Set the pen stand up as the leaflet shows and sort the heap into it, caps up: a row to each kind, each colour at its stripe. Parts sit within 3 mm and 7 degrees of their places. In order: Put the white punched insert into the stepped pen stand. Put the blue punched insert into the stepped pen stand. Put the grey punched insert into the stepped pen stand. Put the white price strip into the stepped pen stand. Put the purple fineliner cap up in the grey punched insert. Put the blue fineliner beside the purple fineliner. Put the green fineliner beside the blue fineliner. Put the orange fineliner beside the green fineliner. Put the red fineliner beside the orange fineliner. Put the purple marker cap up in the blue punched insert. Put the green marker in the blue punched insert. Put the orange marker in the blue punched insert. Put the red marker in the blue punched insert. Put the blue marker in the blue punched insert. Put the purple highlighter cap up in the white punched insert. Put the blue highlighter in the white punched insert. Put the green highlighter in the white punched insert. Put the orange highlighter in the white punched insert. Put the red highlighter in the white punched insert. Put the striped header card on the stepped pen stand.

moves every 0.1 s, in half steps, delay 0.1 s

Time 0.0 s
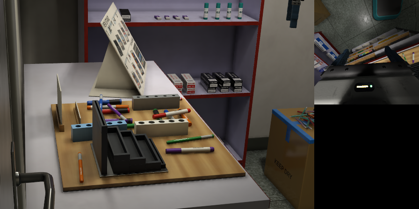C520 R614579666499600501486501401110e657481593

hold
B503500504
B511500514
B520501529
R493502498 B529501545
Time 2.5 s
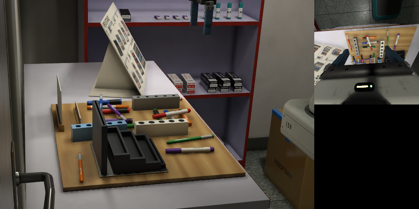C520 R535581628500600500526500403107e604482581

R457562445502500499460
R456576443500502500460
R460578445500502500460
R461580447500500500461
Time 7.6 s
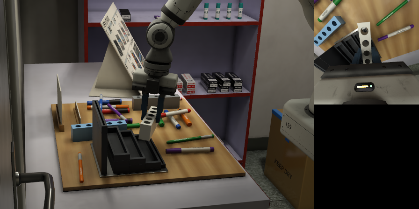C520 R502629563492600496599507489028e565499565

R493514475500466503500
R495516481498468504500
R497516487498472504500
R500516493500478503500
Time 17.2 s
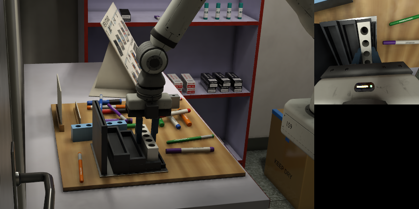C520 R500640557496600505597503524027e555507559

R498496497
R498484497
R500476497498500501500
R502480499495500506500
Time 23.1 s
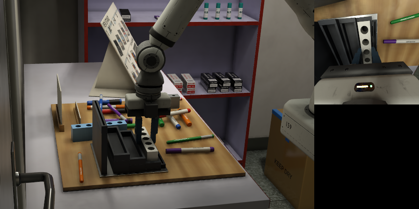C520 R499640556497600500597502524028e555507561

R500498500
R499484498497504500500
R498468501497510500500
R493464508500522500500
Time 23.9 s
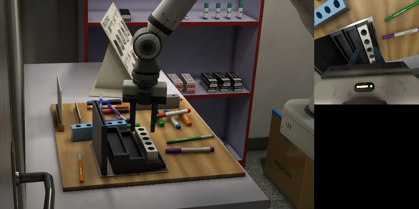C520 R496632560498600500600502495041e559504563

R474486528499538498500
R470490530499538498500
R469492532500536500500
R467494533500536500500
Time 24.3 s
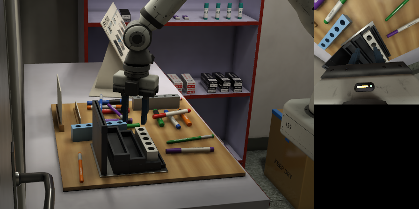C520 R490629566498600499594502467041e557505566

R467496536500538500500
R467498536502536499500
R467500536500536500500
R468504534500536500500
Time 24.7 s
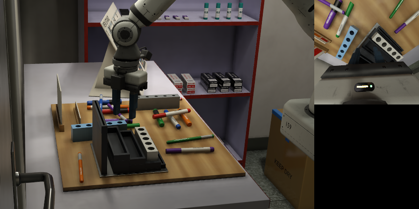C520 R483629573499600500584501445041e554508569

R467506533500536500500
R469508532500538500500
R474510528500538500500
R477514526500536500500
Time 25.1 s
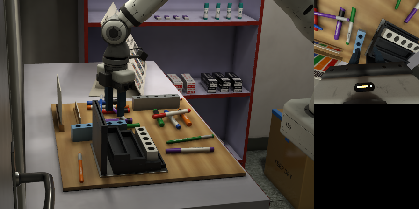C520 R476631581499600500562500421041e549514574

R479516521501536502500
R485516517500534500500
R489516511500530500500
R493518508500522500500
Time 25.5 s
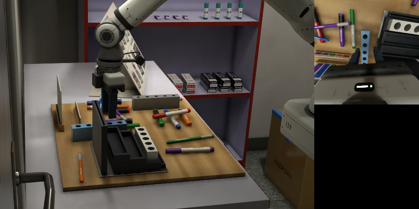C520 R472634585499600500540500408041e546519576

R495518504500516500500
R497510502
hold
hold
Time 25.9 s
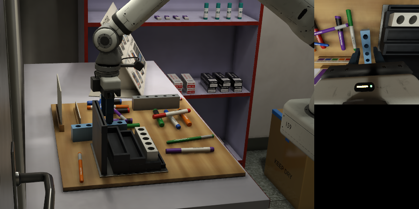C520 R471637586499600500533500406041e544521577

hold
R502514499
R502528499
R500530500
R500522500500500500460
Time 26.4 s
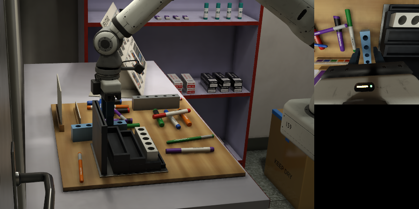C520 R472641585499600500533500406041e543523577

R501512502
R500506500
hold
hold
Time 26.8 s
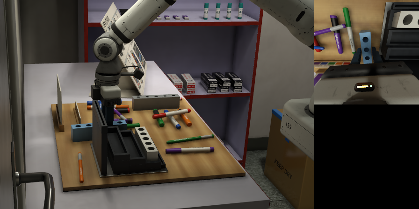C520 R472643586499600500533500406028e542524577

hold
hold
R500474500
R498446504
R495418509501496502500
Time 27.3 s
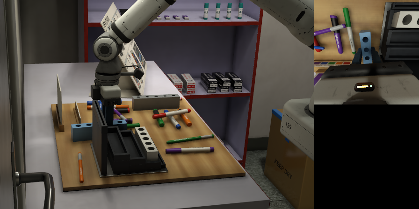C520 R471639586499600500533500406028e544521577

R491404515501490502500
R490410513501478502500
R493424510501468502500
R496440505501464502500
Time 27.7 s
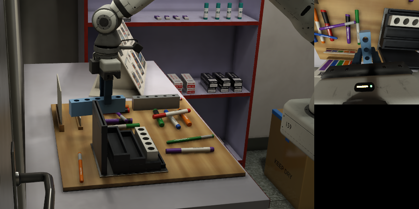C520 R470621588498600501545502410028e550513577

R500448500500464503500
R505456494501464504500
R510464490501462504500
R515472483500462503500
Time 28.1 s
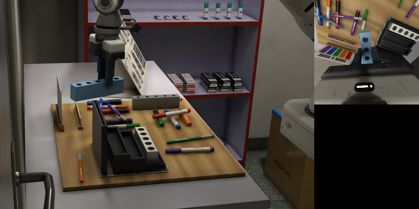C520 R470610588495600501567504426027e555508576

R518478478500464503500
R522484476500464503500
R524492476501464504500
R526500475501462504500
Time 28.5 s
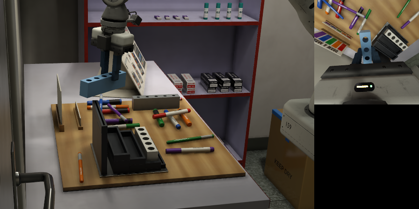C520 R474606584493600499583505445027e559504574

R528504471500462503500
R531512471501464502500
R529518472501464504500
R528524474500464503500
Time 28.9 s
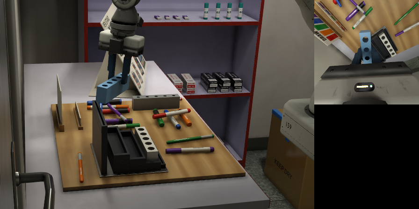C520 R481608577490600498596509474028e564499571

R529526475500464503500
R526528475500462503500
R524530476501462504500
R522534476501464504500
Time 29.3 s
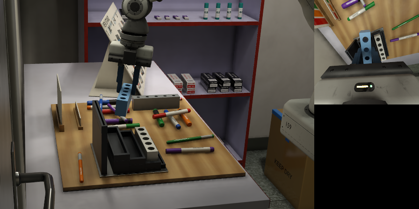C520 R486614571489599495599511503027e566498569

R519538473500466503500
R512546460500476500500
R506552452500490500500
R501550462
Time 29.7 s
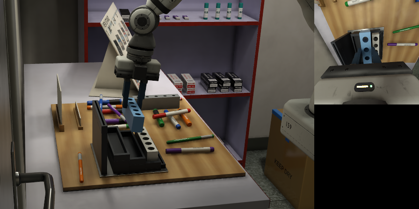C520 R489623564489599493596513524028e562501566

R496538478
R495520491
hold
hold
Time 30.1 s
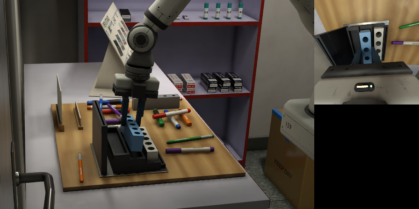C520 R489630559489599493596513524028e558504565

R501498502501498502500
hold
R502500499500500500500
hold
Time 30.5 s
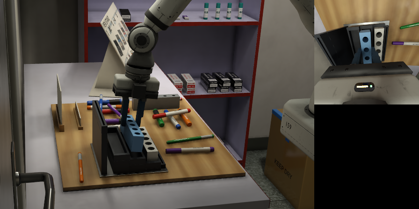C520 R489630559488599494596513524028e559504565

R500508500
R501514502
R502510503
R504504505
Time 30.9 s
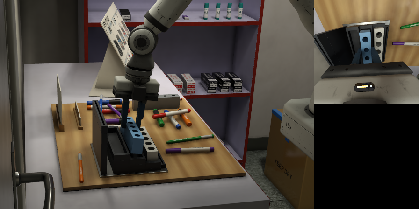C520 R489632559488599493596513524028e558505565

R504504505500498497500
R501506504501498494500
R497510502504500489500
R494518499507502487500
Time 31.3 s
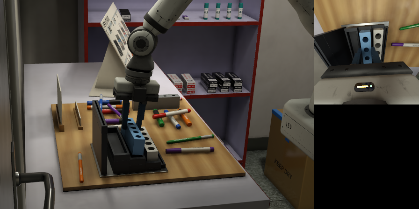C520 R489633560491599493596510525028e556506565

R495524496510500487500
R496518495509500493500
R499510498505500496500
R500502500502500499500
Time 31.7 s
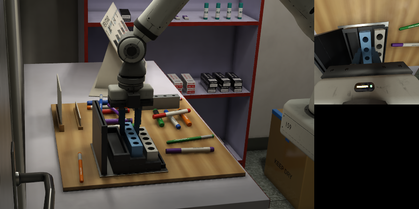C520 R488637559499600500597501525028e552510562

hold
hold
R500502500500500500510
R500502500500500500504
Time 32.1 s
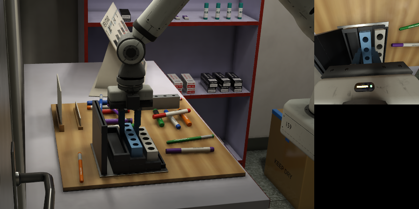C520 R488637559499600500597501525028e552510563

hold
hold
hold
R502500499
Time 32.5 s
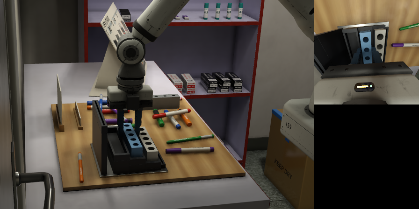C520 R488637559499600500597501525032e552510563

R502498499
R501484502500504500500
R502468506500510500500
R505466519500520500500
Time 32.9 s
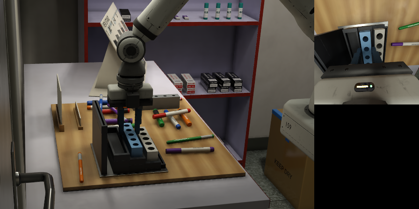C520 R489634560499600500598501521032e554509563

R506474531500530500510
R509480544500534500500
R512484554500536500500
R513488563500536500500
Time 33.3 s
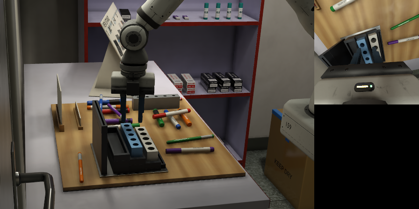C520 R490629567499600500600501500037e556506566

R512490571500536500500
R514492580502536499500
R518494585502536499500
R518496589500536500500
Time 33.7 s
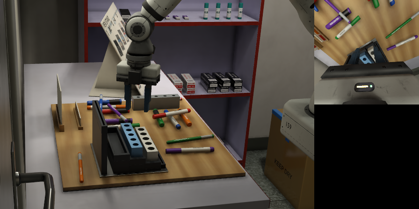C520 R494627586499600500595501469042e560504576

R518498595500536500500
R519500597500534500500
R519502597500534500500
R518504595503536500500
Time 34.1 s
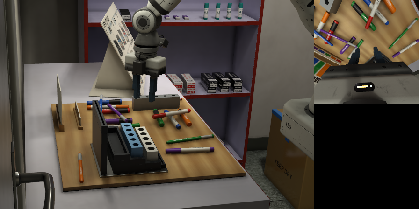C520 R498627607499600499584500445042e562504587

R516506593503536500500
R518508589500536500500
R519510587500536500500
R515512582502534499500
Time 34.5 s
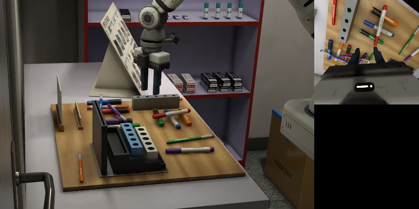C520 R502629627499600500565501424042e563507597

R515514575502534499500
R513516566500536500500
R511518557501536502500
R509518544503532500500
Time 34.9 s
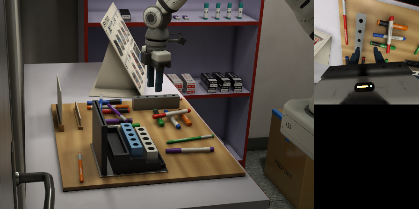C520 R505632642499600500543501410042e563511606

R506518531500528500500
R505518519500522500500
R503516510500516500500
R501510504500508500500
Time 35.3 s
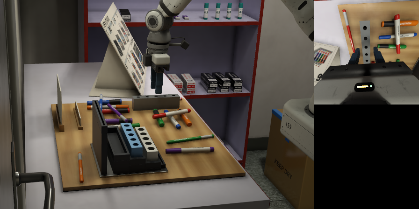C520 R506636647499600500528501404042e563513609

hold
hold
hold
hold
R500514500
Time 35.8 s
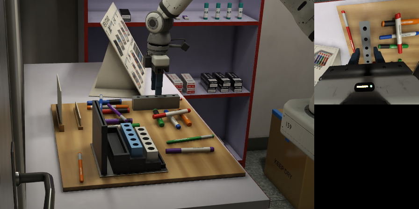C520 R506637647499600500525500403042e562514609

R500528500
R499530498
R499522498500500500460
R500512500
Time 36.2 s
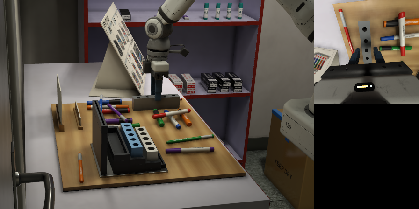C520 R506642647499600500526500403042e560517611

hold
hold
hold
hold
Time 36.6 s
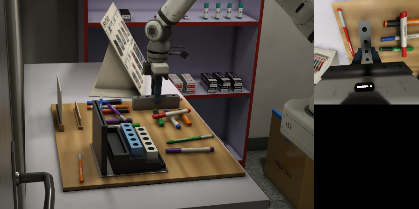C520 R506643647499600500526501403028e560518611

hold
R499486496501494502500
R499472488501486502500
R493464475501476502500
R491468462500468503500
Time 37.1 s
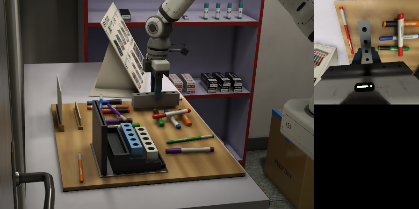C520 R505638644498600501535502406028e561514608

R487468450500466503500
R485468438500466503500
R481468426500464503500
R478468419500464503500
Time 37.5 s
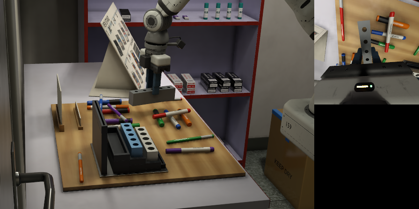C520 R502631631496600501559503419028e563508600

R477468412500464503500
R478470406501464504500
R475472403501466504500
R475476403500468503500
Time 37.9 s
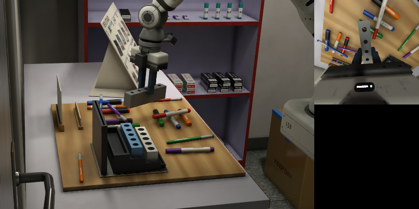C520 R496625610493600500578506438028e564503588

R474478404500468503500
R475480403500466503500
R476480400500466503500
R476484400500466503500
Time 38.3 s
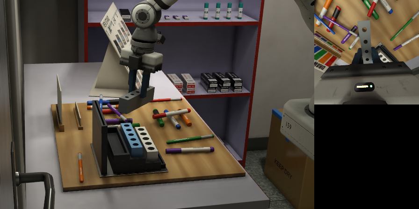C520 R491620589491600499591508460028e564500577

R475488403500464503500
R476492407500464503500
R478498413500464503500
R479502420501464504500
